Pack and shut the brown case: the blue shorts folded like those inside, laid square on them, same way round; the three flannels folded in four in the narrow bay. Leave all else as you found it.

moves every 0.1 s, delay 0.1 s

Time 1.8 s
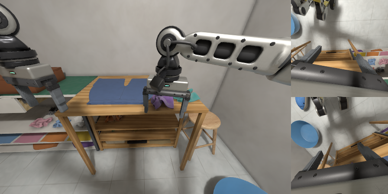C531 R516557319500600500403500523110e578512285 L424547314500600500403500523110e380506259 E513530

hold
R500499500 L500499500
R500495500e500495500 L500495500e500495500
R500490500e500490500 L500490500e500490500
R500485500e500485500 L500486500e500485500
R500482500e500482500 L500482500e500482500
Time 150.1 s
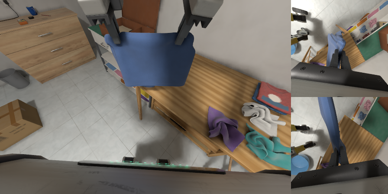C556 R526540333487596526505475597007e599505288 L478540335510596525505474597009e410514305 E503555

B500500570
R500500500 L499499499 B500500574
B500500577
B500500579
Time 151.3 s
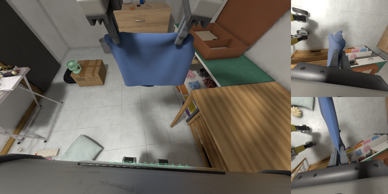C556 R526540333487596526505475597007e598505288 L478540335510596525505474597009e410514304 E503555

B500500540
B500500531
L501499500 B500500523
R501499499 B500500514
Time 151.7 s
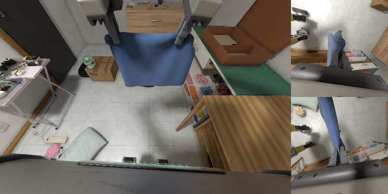C556 R526540333487596526505475597007e598505289 L478540335510596525505474597009e409514303 E503555

L501499500
B503500500
R501500500 B508500499
B513500500
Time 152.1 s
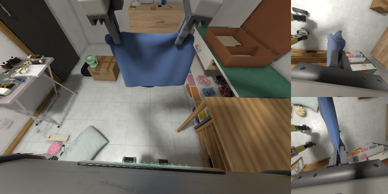C556 R526540333487596526505474597007e597505290 L478540335510596525505474597009e408514303 E503555

B518500500
B523500500
B527500500
B532500500
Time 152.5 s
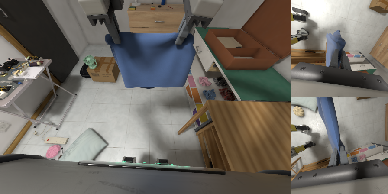C556 R526540333487596526505474597007e597505290 L478540335510596525505474597009e408514303 E503555

B536500500
B540500500
B544500500
B548500500
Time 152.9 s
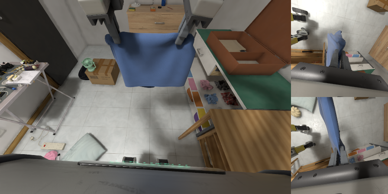C556 R526540333487596526505474597007e597505288 L478540335510596525505474597009e408514300 E503555

B551500500
B555500500
B558500500
B561500500
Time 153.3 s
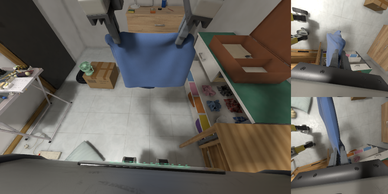C556 R526540333487596526505474597007e597505287 L478540335510596525505474597009e408514300 E503555

B563500500
B566500500
B568500500
B569500500
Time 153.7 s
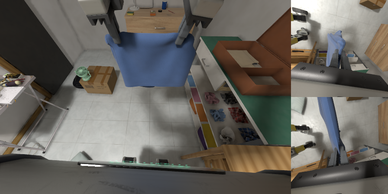C556 R526540333487596526505474597007e597505286 L478540335510596525505474597009e408514299 E503555

B570500500
B572500500
B573500500
B573500500
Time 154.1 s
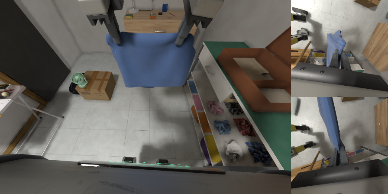C556 R526540333487596526505474597007e597505290 L478540335510596525505474597009e408514303 E503555

B573500500
B573500500
B572500500
B571500500
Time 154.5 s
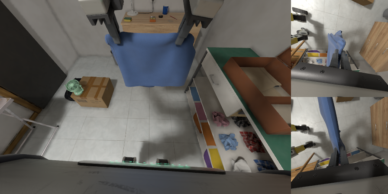C556 R526540333487596526505474597007e597505290 L478540335510596525505475597009e408514303 E503555

B570500500
B568500500
B566500500
B564500500
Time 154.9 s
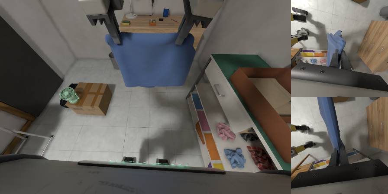C556 R526540333487596526505475597007e597505286 L478540335510596525505475597009e408514299 E503555

B562500500
B560500500
B556500500
B553500500
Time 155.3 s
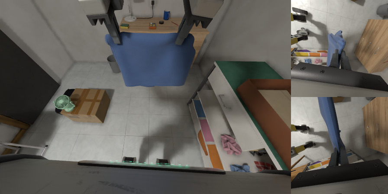C556 R526540333487596526505475597007e597505290 L478540335510596525505475597009e408514303 E503555

B549500500
B546500500
B542500500
B538500500
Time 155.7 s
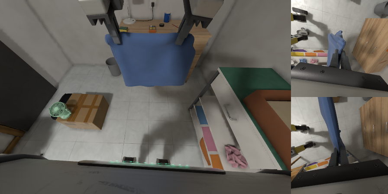C556 R526540333487596526505475597007e597505290 L478540335510596525505475597009e408514303 E503555

B533500500
B529500500
B524500500
B520500500
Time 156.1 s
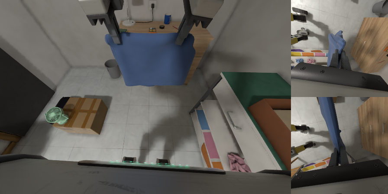C556 R526540333487596526505475597007e597505290 L478540335510596525505475597009e408514303 E503555

B515500500
B510500500
B505500500
B502500499
